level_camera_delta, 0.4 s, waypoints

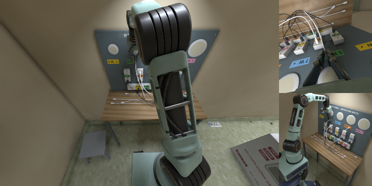R -29 339 655, -2 93 36, -100 -1 -3, 11. Base. Camera 684, 0 72 69, 100 0 0

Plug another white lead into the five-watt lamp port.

R500500518502500500489 B500500500
